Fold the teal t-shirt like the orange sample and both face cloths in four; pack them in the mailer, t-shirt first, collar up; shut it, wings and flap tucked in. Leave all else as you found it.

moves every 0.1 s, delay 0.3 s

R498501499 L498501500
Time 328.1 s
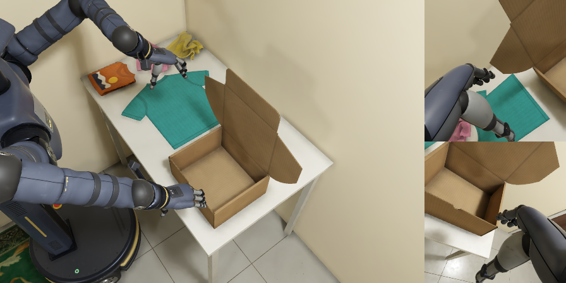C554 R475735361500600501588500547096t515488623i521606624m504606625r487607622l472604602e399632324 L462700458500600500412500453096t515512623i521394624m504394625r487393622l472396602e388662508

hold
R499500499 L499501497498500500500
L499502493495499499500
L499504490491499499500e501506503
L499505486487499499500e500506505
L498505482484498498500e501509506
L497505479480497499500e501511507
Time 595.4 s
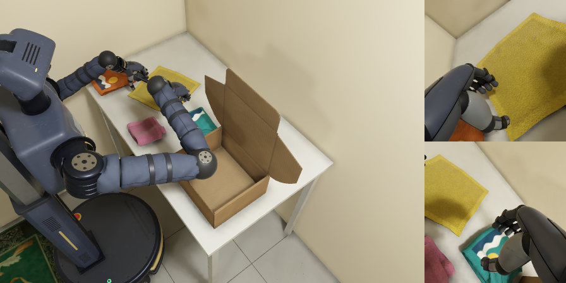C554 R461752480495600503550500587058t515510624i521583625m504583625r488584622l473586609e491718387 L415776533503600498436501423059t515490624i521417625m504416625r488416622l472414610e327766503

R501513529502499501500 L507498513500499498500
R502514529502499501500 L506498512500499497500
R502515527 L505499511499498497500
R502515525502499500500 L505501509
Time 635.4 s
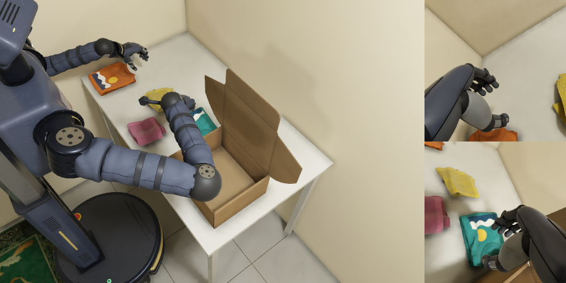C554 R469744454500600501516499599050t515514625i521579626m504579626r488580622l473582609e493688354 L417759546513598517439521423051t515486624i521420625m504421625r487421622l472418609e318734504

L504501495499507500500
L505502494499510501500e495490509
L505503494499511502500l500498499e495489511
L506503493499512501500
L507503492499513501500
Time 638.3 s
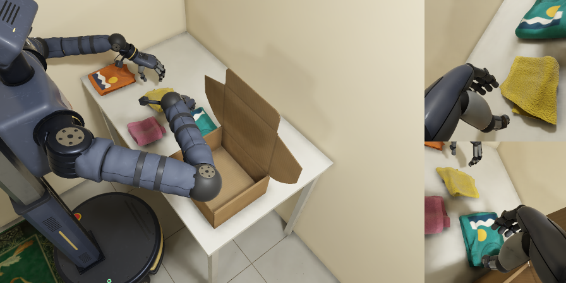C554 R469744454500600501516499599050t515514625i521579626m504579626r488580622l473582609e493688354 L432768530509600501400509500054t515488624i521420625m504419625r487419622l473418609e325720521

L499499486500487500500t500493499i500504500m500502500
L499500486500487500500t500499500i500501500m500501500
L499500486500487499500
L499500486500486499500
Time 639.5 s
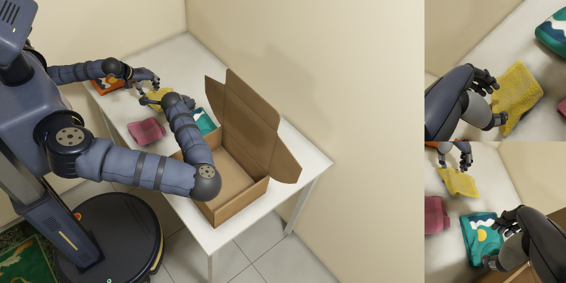C554 R469744454500600501516499599050t515514625i521579626m504579626r488580622l473582609e493688354 L430769512509599506417511446043t515482624i521424625m504424625r487423622l473421609e326740500

L500518499500496500500
L500520500
L500520500
L500513500
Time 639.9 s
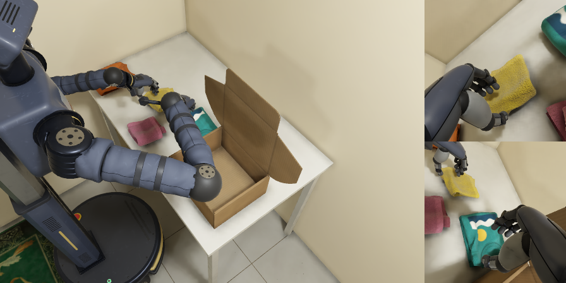C554 R469744454500600501516499599050t515514625i521579626m504579626r488580622l473582609e493688354 L430774509508599507425511434043t515482624i521424625m504424625r487423622l473421609e328745492

L500505500
Lm500499500
hold
Lt500496500i500503501m500503501r500505500l500505500
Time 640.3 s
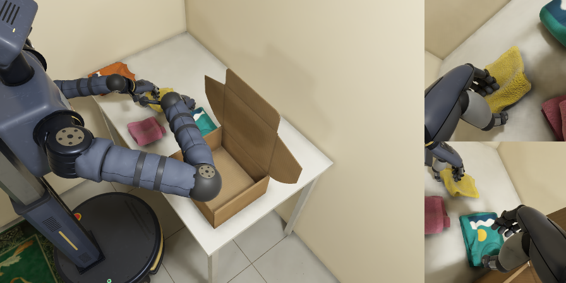C554 R469744454500600501516499599050t515514625i521579626m504579626r488580622l473582609e493688354 L430782509507599507427510433043t515482624i521424625m504424625r487423622l473421609e327746489

Lt500495500i500504501m500504501r500506500
Lt500495500i500504500m500504500l500505500
L499501499t500496500i500507500m500506500r500506500l500505500
Lt500496500i500507500m500506500r500506500l500505500e499498503
Lt500496500i500506500r500506500l500505500
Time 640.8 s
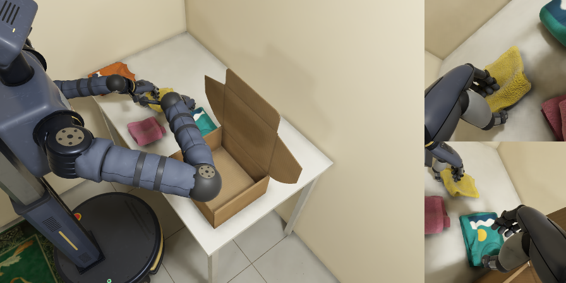C554 R469744454500600501516499599050t515514625i521579626m504579626r488580622l473582609e493688354 L430782509508599508427511433039t515480624i521426626m504426626r487427622l473424609e327746489

Lt500495500i500507500m500506500r500506500l500505500
Lt500495500i500507500m500506500r500506500l500505500
Lt500495500i500508500m500506500r500506500l500505500
Lt500495500i500508499m500506500r500506500l500505500
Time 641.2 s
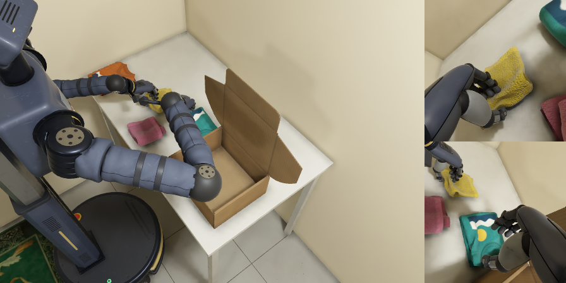C554 R469744454500600501516499599050t515514625i521579626m504579626r488580622l473582609e493688354 L430782509508599508427511433028t515475625i521432626m504432626r487433622l473430609e327745490

Lt500495500i500509499m500506500r500506500l500505500
Lt500494500i500509499m500506500r500506499l500505500
Lt500494499m500506499r500506499l500505500
Lt500492499m500506499r500506500l500505500
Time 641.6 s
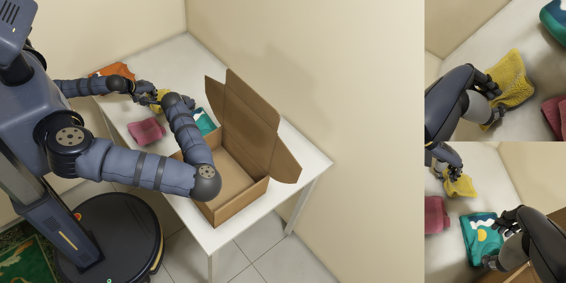C554 R469744454500600501516499599050t515514625i521579626m504579626r488580622l473582609e493688354 L430782509508599508427511433016t515470625i521439626m504439626r487440622l473436609e327745490

Lt500496499i499503498m500506499r501505500l500505500
Lt500497499m500506499r501506500l500505500
Lm500507499r500505499l500505500
Lt500491498i500506499m500502499l500505500
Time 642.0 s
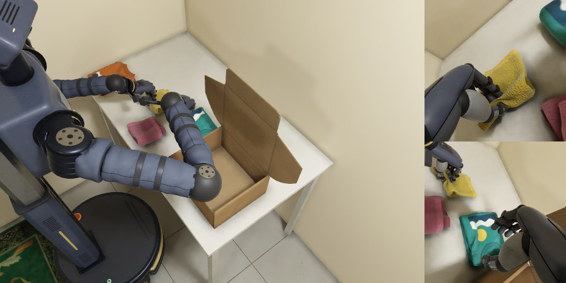C554 R469744454500600501516499599050t515514625i521579626m504579626r488580622l473582609e493688354 L430782509508599508427511433010t515468625i522443627m504444626r487446622l472443609e327745490

Lt501486497i500508498m501502498l500503500
Lt501483495i500509497m501503497
hold
hold
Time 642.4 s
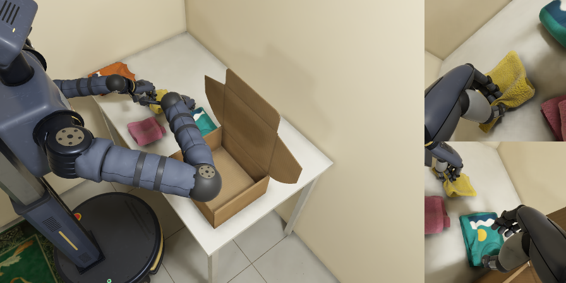C554 R469744454500600501516499599050t515514625i521579626m504579626r488580622l473582609e493688354 L430782509508599508427511433009t515469625i521444626m503447626r487451622l472449609e327745490

Lt501486496
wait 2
L498502499
hold
L498502499
hold
L498501499
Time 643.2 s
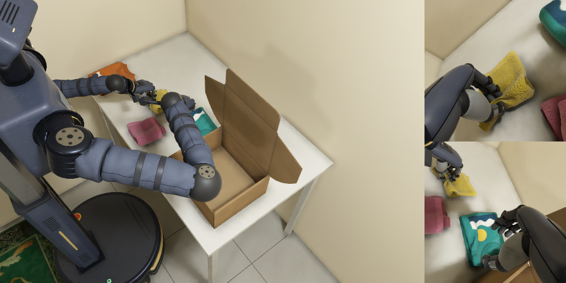C554 R469744454500600501516499599050t515514625i521579626m504579626r488580622l473582609e493688354 L430782509508599508427511433006t515466625i522445626m504445625r487451622l472450609e327745490

hold
hold
L498501499
hold
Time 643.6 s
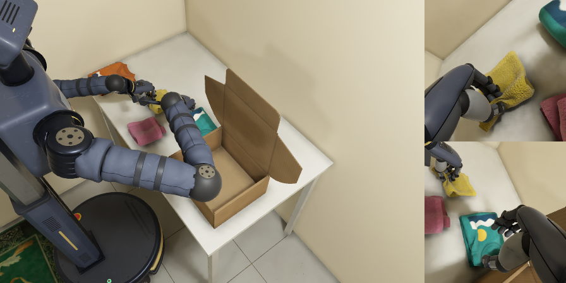C554 R469744454500600501516499599050t515514625i521579626m504579626r488580622l473582609e493688354 L429782509508599508427511433006t515466625i522444626m504445626r487451622l472450609e327745490

hold
L499501500r501501500
L498501499
L498500499
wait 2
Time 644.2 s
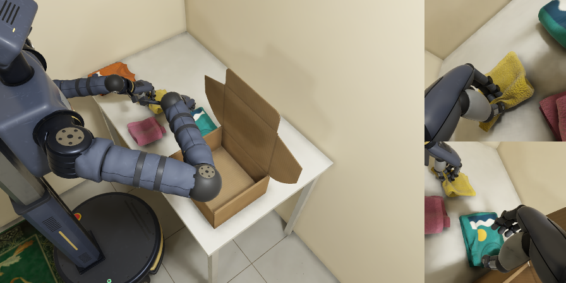C554 R469744454500600501516499599050t515514625i521579626m504579626r488580622l473582609e493688354 L429782508508599508427511433006t515466625i522444626m504445625r487451622l472450609e326745490

L499500500
L499500499
L499500499
hold
L499500500
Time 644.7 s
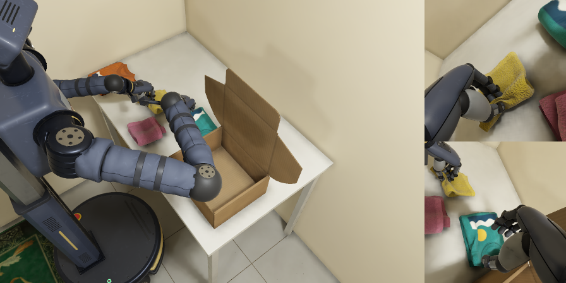C554 R469744454500600501516499599050t515514625i521579626m504579626r488580622l473582609e493688354 L428781508508599507427511433006t515465625i522444626m504445625r488452622l472450609e326745490

hold
L500499500
hold
hold
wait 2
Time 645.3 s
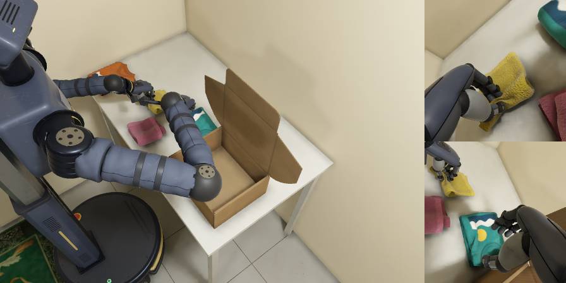C554 R469744454500600501516499599050t515514625i521579626m504579626r488580622l473582609e493688354 L428781508508599507427510433006t515465625i522445626m504445625r488452622l472450609e326745490

hold
L500495500
L501489501
L502485502
L503484503
L504483503499500501500
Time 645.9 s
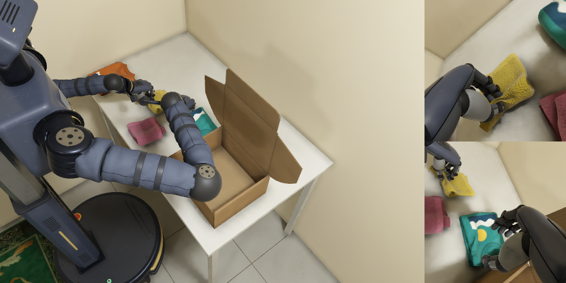C554 R469744454500600501516499599050t515514625i521579626m504579626r488580622l473582609e493688354 L428779508508599507427511433005t515465625i522445626m504445625r488452622l472450609e326745490

L505482504
L506481504
L507481505
L508481507500501501500
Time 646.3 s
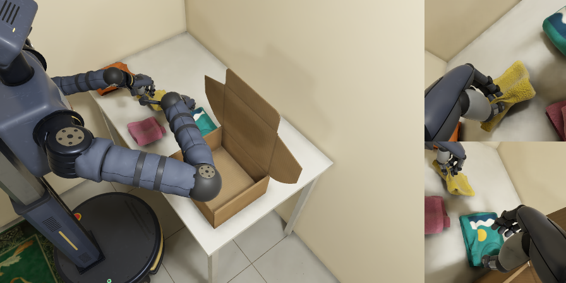C554 R469744454500600501516499599050t515514625i521579626m504579626r488580622l473582609e493688354 L429772509507600507427509433005t515465625i522445626m504445625r488452622l472450609e328745492

L511481508
L513481509499501501500
L515482510499502500500
L515483511
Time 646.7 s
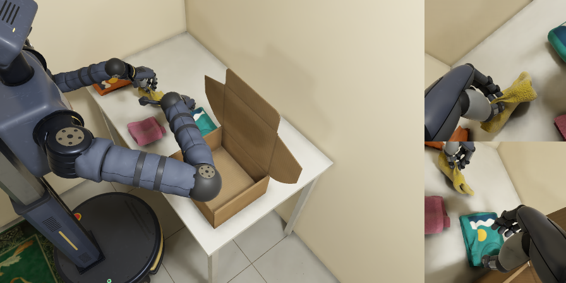C554 R469744454500600501516499599050t515514625i521579626m504579626r488580622l473582609e493688354 L432765511506600506426509433005t515465625i522445626m504445625r488452622l472450609e334744495

L515485511500501500500
L516487511500501501500
L516488510e519493511
L515490510500501500500e516493510
